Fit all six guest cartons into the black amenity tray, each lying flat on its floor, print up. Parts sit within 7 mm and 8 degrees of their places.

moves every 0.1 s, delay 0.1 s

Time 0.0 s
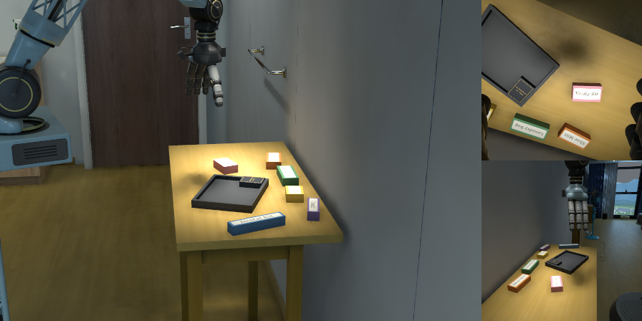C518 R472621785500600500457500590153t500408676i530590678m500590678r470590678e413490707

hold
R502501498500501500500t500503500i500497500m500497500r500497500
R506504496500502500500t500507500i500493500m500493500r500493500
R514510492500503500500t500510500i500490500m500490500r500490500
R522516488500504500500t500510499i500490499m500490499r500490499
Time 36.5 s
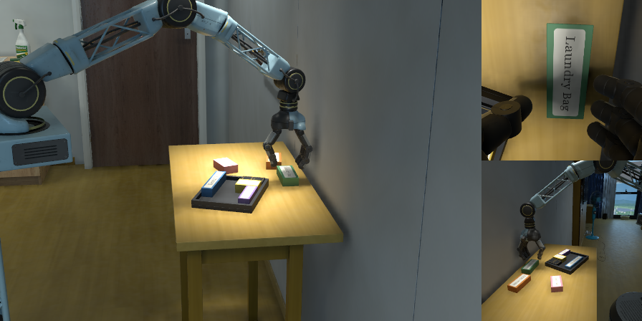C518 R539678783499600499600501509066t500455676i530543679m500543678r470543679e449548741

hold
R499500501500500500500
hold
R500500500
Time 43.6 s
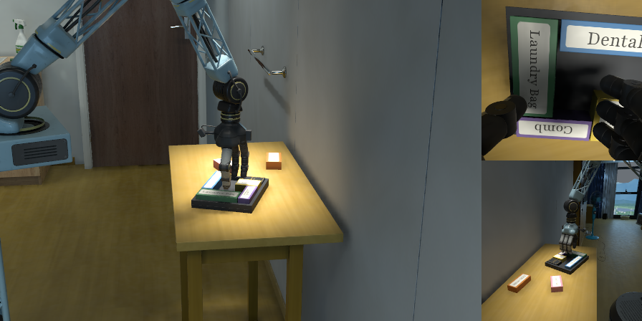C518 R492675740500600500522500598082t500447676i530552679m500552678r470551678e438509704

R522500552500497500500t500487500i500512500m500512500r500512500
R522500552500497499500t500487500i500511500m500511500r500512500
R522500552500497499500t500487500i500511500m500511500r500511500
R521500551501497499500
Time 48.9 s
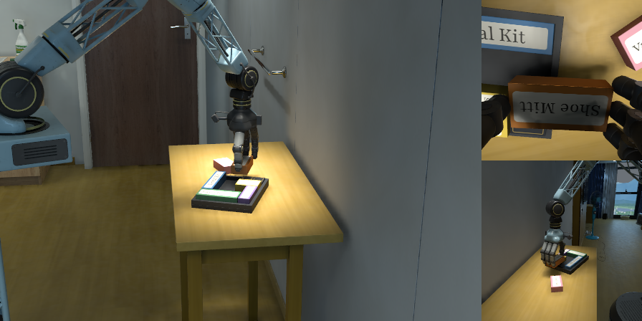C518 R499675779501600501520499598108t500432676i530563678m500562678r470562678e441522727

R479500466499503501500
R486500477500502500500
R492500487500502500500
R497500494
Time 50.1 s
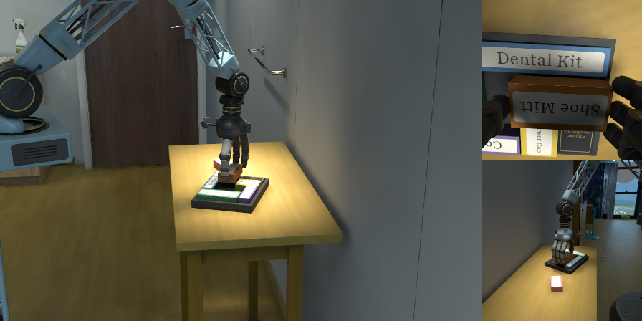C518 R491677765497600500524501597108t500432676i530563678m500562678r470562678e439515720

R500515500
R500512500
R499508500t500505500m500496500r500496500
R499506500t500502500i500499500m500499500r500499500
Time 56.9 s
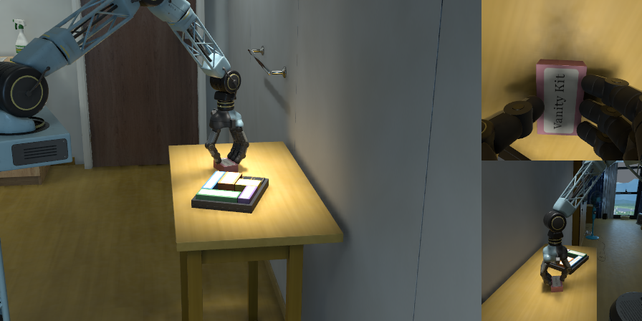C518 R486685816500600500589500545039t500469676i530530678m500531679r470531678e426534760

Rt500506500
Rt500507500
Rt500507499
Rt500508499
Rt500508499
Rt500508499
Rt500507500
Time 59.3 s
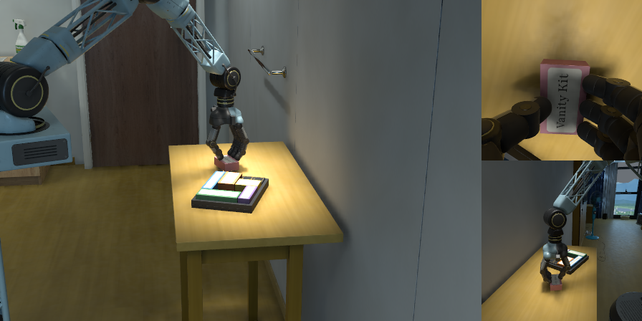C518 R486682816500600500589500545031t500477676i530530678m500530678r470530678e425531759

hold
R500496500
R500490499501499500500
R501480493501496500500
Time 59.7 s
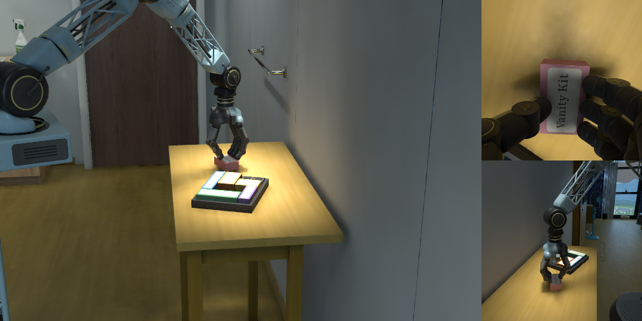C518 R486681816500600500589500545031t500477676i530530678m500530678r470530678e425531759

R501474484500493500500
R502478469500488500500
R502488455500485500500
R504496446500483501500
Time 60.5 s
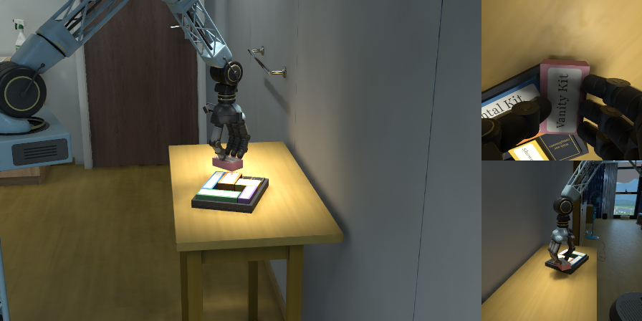C518 R488671783500600500566500575031t500477676i530530678m500530678r470530678e429515737

R503499444500483500500
R503499444499484500500
R503500446499484500500
R503501450500483501500
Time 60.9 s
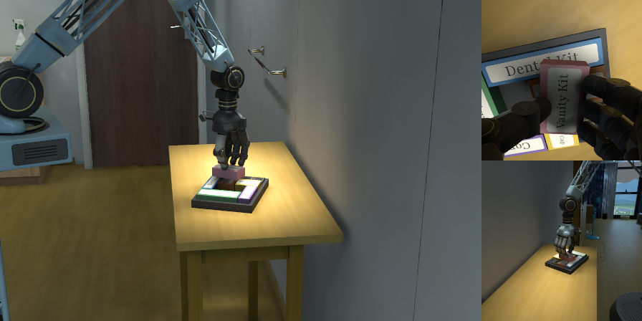C518 R489671760500600500546500589031t500477676i530530678m500530678r470530678e433510721

R503500457500484501500
R502499469500487500500
R500500482500491500500
R501500492
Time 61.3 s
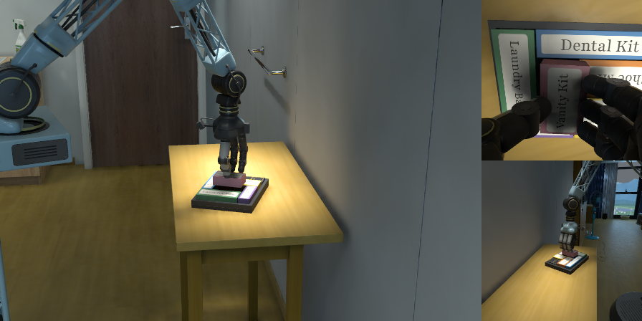C518 R490671744500600501526499597031t500477676i530530678m500530678r470530678e435507707

hold
R500500500499500500500
hold
hold
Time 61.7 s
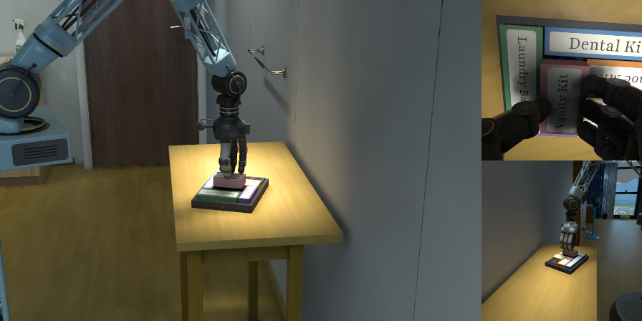C518 R490671742500600500523500597031t500477676i530530678m500530678r470530678e436507706

R500502500500501500500
R500504500
R499507500
R500510500
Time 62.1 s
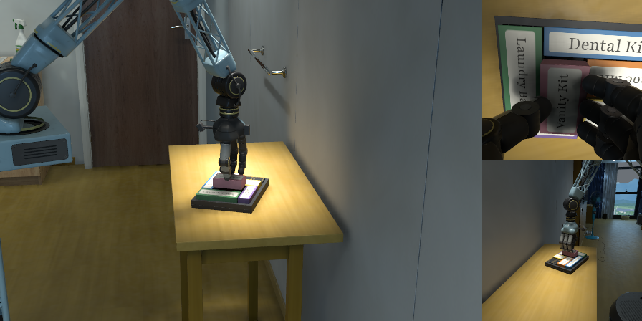C518 R490673742500600500524500597031t500477676i530530678m500530678r470530678e436508706

R500513500
R500514500
R500512500
R500507500
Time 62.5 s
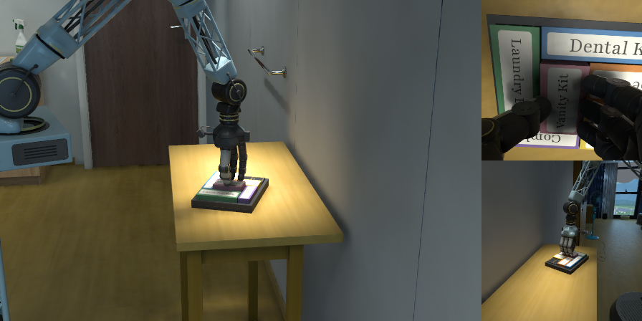C518 R490678742500600500524500597031t500477676i530530678m500530678r470530678e439511708

R500505500t500502499i500498500m500498499r500498499
R500504499t500495500i500500501m500499500r500499500
R500503499t500491500i500501500m500501500r500501500
Rt500490500i500501500
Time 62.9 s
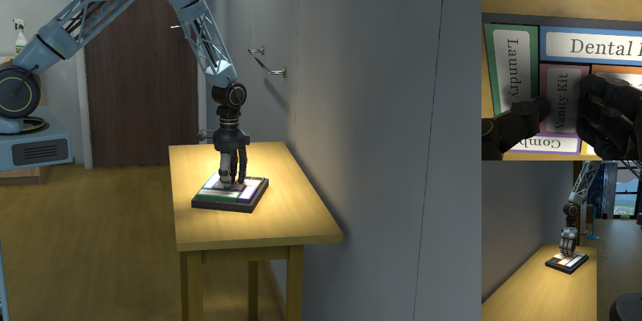C518 R490680742500600500524500597032t500475676i530530678m500530678r470530678e440512709

Rt500493500
hold
R500499500t500499500
R500492500
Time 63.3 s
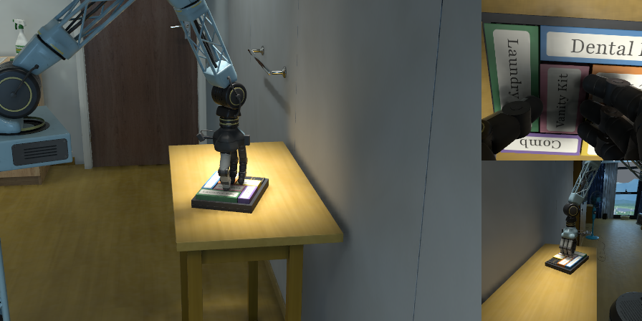C518 R490680742500600500524500597041t500467676i530531678m500531678r470531678e440513709

R499484500
R498475500
R497469499t500498500i500502500m500502500r500502500
R492463496t500495500i500506500m500506500r500506500
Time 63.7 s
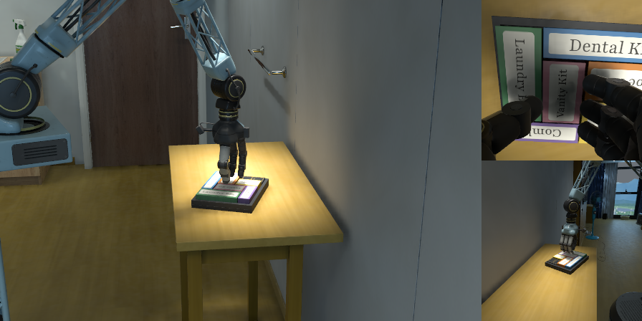C518 R490673742500600500524500597041t500467676i530531678m500531678r470531678e437509707

R485459493t500491500i500509500m500509500r500509500
R479459491t500489500i500511500m500511500r500511500
R476462490t500488500i500511500m500511500r500511500
R477469490t500488500i500511500m500511500r500511500
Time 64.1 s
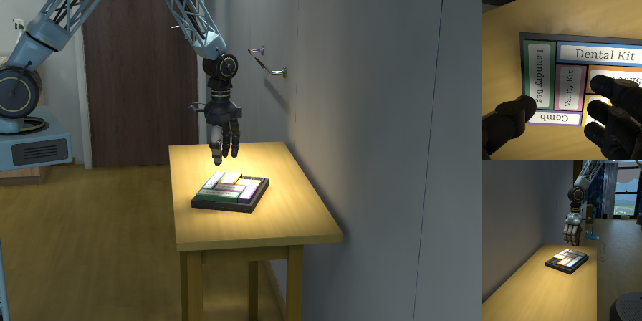C518 R483656739500600500524500597060t500458676i530541678m500541678r470541678e425497702

R480476492t500488500i500512500m500512500r500512500
R487485494t500487500i500512500m500512500r500512500
R493492497t500488500i500512500m500512500r500512500
R497497499i500508500m500508500r500508500
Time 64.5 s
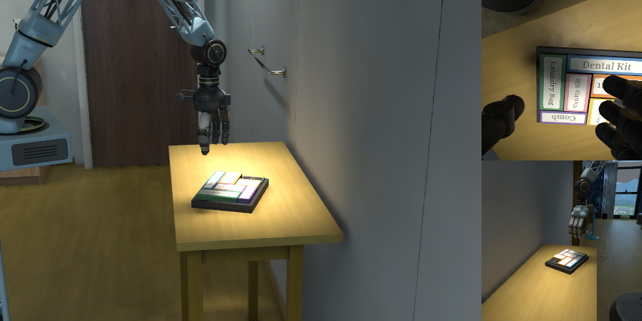C518 R476647736500600500524500597088t500444676i530555678m500555678r470555678e414488698

hold
hold
hold
hold
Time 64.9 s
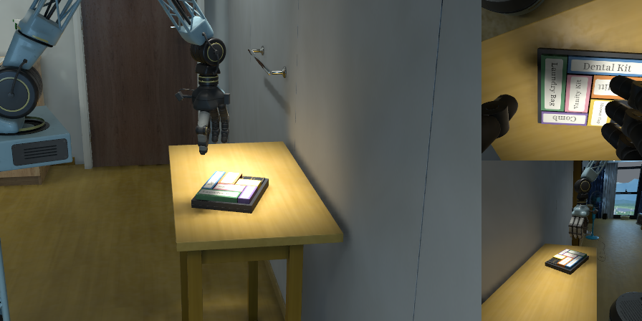C518 R475647736500600500524500597099t500438676i530560678m500560678r470560678e413488697

hold
hold
hold
hold
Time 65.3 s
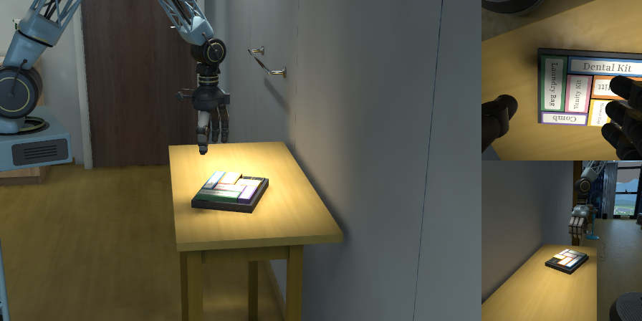C518 R475647736500600500524500597099t500438676i530560678m500560678r470560678e413488697

done
